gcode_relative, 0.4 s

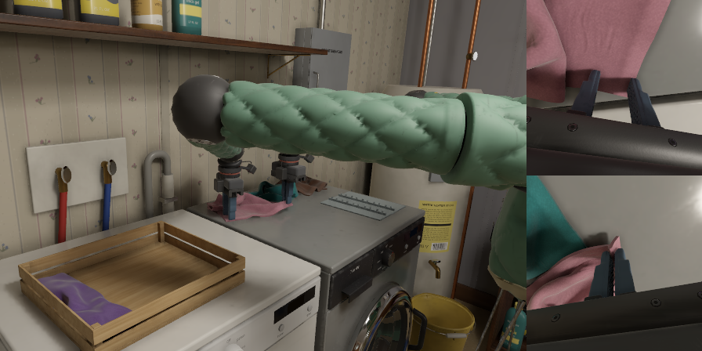R 794 -33 41, 0 0 -100, -100 5 0, 4. L 873 153 17, 0 0 -100, -93 36 0, 36. Base. Camera 35 944 449, 64 -72 -26, -74 -67 4

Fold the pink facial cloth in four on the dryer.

T1 G91 G1 X-0.3 Y0.0 Z0.3 A0.0 B0.0 C0.0 S4.9
T2 G91 G1 X0.4 Y-0.4 Z-4.1 A0.0 B0.0 C0.0 S31.7
